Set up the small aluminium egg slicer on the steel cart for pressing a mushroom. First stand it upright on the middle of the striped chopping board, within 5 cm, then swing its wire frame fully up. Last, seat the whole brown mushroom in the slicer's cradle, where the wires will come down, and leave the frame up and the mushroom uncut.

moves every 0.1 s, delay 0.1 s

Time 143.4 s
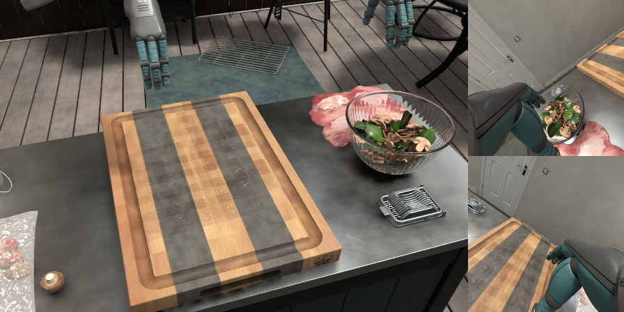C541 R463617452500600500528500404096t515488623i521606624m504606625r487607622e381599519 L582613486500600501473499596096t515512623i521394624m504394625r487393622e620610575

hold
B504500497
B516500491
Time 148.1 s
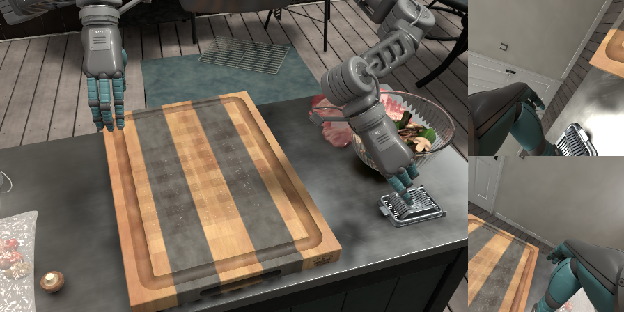C541 R450617419500600500512500401096t515488623i521606624m504606625r487607622e380599498 L581654405550586514474499597053t515499624i515407626m506456574r490460566e601615497

L522514505501499496500
L510506503
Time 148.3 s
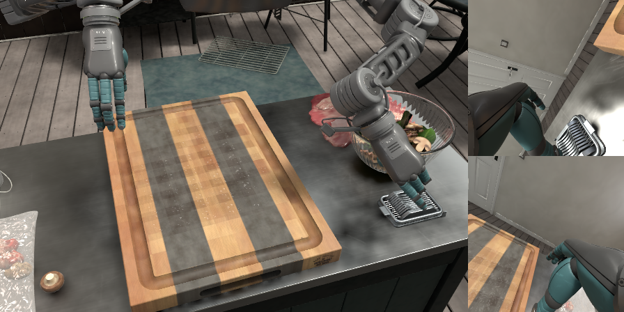C541 R450617419500600500512500401096t515488623i521606624m504606625r487607622e380599498 L587658406553584515473500596053t515500624i515407626m506456574r490460566e604616499

hold
hold
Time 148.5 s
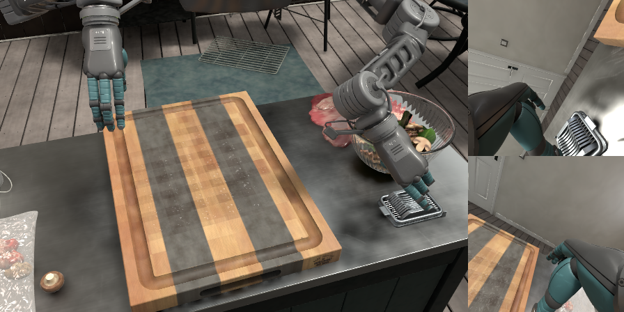C541 R450617419500600500512500401096t515488623i521606624m504606625r487607622e380599498 L589659406554583516472500596053t515500624i515407626m506456574r490460566e605617500

L500500500
L501502501
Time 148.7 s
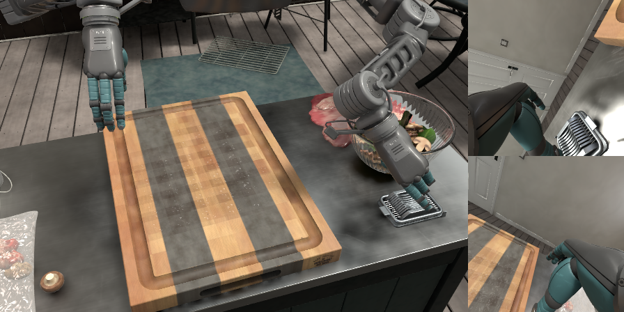C541 R450617419500600500512500401096t515488623i521606624m504606625r487607622e380599498 L589658406554583516472500596053t515500624i515407626m506456574r490460566e605617500

L504508505
L508516510
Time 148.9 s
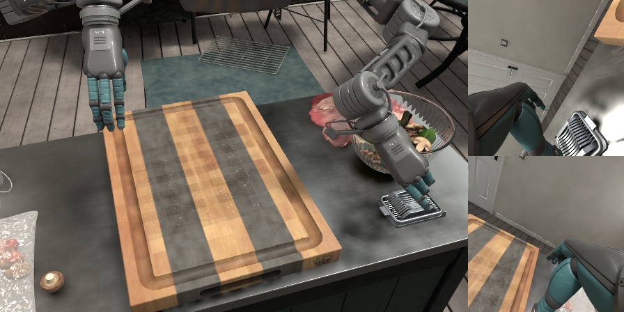C541 R450617419500600500512500401096t515488623i521606624m504606625r487607622e380599498 L589659407554583516472500596053t515500624i515407626m506456574r490460566e605617500

L510521513
L509523513
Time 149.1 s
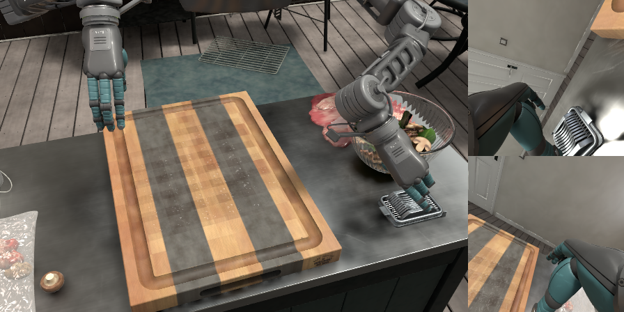C541 R450617419500600500512500401096t515488623i521606624m504606625r487607622e380599498 L591663409554583516472500596053t515500624i515407626m506456574r490460566e607618502

L506520509
L504517505
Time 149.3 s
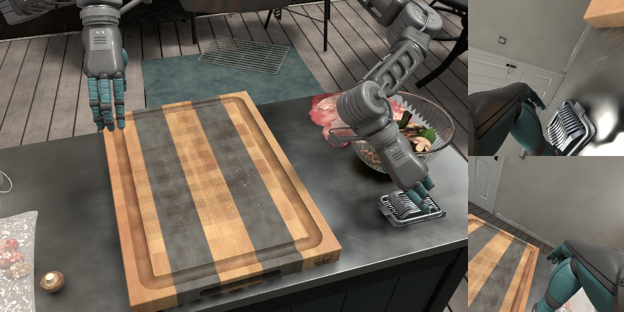C541 R450617419500600500512500401096t515488623i521606624m504606625r487607622e380599498 L593668412554583516472500596053t515500624i515407626m506456574r490460566e609620504

L502514502
L501513501
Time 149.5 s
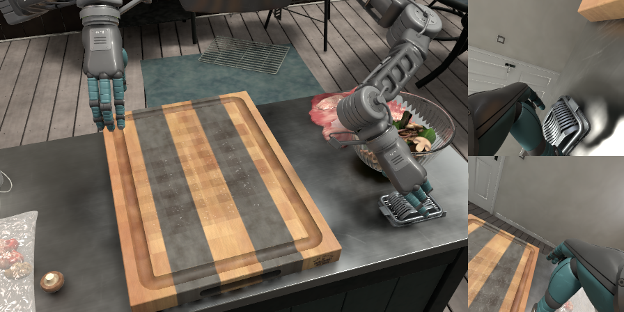C541 R450617419500600500512500401096t515488623i521606624m504606625r487607622e380599498 L594671413554583516472500596053t515500624i515407626m506456574r490460566e610622505

L500508501
hold
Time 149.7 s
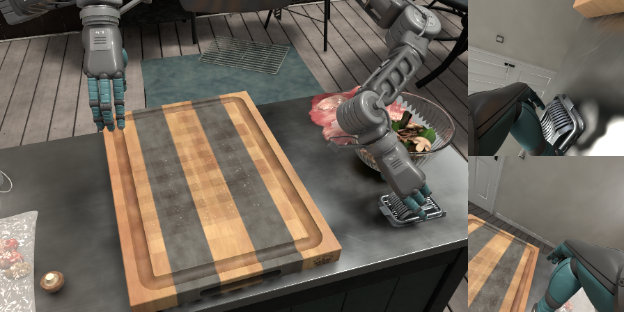C541 R450617419500600500512500401096t515488623i521606624m504606625r487607622e380599498 L594674413554583516472500596053t515500624i515407626m506456574r490460566e610623506

hold
Lt500494500i500505500
Lt500488500i500511500
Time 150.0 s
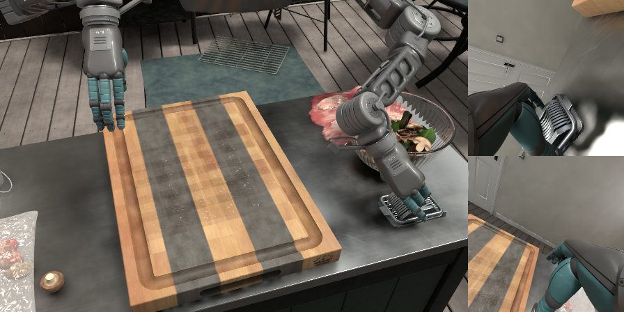C541 R450617419500600500512500401096t515488623i521606624m504606625r487607622e380599498 L594674413554583516472500596053t515500624i515407626m506456574r490460566e610623506

Lt500488500i500511500
Lt500489500i500511500
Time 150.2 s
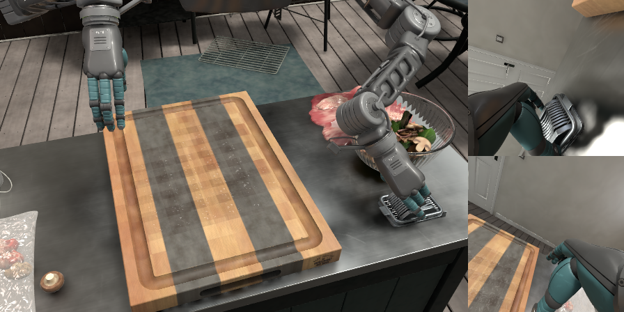C541 R450617419500600500512500401096t515488623i521606624m504606625r487607622e380599498 L594674413554583516472500596042t515492624i515414626m506456574r490460566e610623506

Lt500497500i501503500
Lt500488500i501511500m500500498r500500497
Lt501480498i502519498m500500497
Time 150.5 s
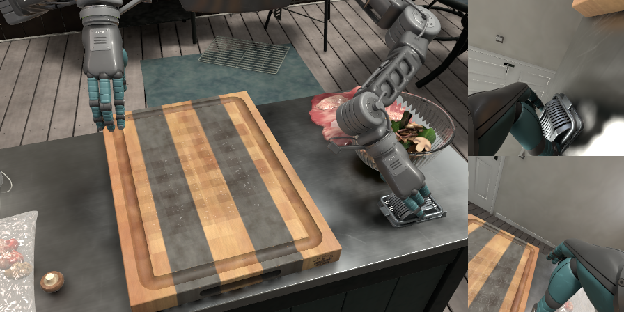C541 R450617419500600500512500401096t515488623i521606624m504606625r487607622e380599498 L594674413554583516472500596041t515491624i515415626m506456574r490460566e610623506

Lt501479498i502521498m500500497r500500497
Lt502478497i502522497m500500497r500500497
